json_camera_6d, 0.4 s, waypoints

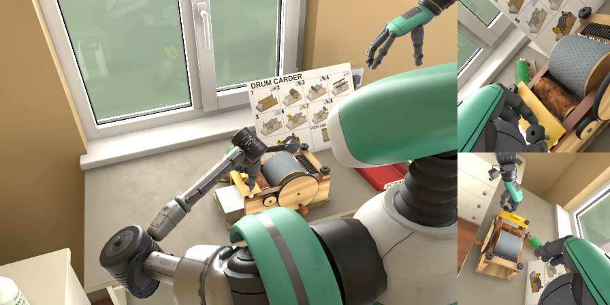R 431 -231 907, 4 81 59, -100 6 0, 96, tips 15 -12 123, 21 106 124, 4 106 125, -13 107 122, -28 104 102. L 61 79 971, 4 81 58, 6 58 -81, 10, tips 15 -31 124, 15 -68 125, 6 -45 62, -10 -42 56, -22 -42 51. Base. Camera 1655, -5 -80 -59
{"right": {"position": [0.431, -0.231, 0.907], "rotation": [0.036, 0.584, -0.811, -0.998, 0.056, -0.004], "gripper": 0.096, "thumb": [0.015, -0.012, 0.123], "index": [0.021, 0.106, 0.124], "middle": [0.004, 0.106, 0.125], "ring": [-0.013, 0.107, 0.122], "little": [-0.028, 0.104, 0.102]}, "left": {"position": [0.061, 0.079, 0.971], "rotation": [0.998, -0.063, 0.025, 0.057, 0.583, -0.811], "gripper": 0.010, "thumb": [0.015, -0.031, 0.124], "index": [0.015, -0.068, 0.125], "middle": [0.006, -0.045, 0.062], "ring": [-0.010, -0.042, 0.056], "little": [-0.022, -0.042, 0.051]}, "base": [0.000, 0.000, 0.000]}

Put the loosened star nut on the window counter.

{"right": {"position": [0.431, -0.231, 0.907], "rotation": [0.036, 0.584, -0.811, -0.998, 0.056, -0.004], "gripper": 0.096, "thumb": [0.015, -0.012, 0.123], "index": [0.021, 0.106, 0.124], "middle": [0.004, 0.106, 0.125], "ring": [-0.013, 0.107, 0.122], "little": [-0.028, 0.104, 0.102]}, "left": {"position": [-0.045, 0.015, 1.040], "rotation": [0.987, -0.123, 0.106, 0.158, 0.575, -0.803], "gripper": 0.000, "thumb": [0.016, -0.043, 0.121], "index": [0.017, -0.056, 0.123], "middle": [0.006, -0.045, 0.062], "ring": [-0.011, -0.042, 0.057], "little": [-0.022, -0.042, 0.051]}, "base": [0.000, 0.000, 0.000]}
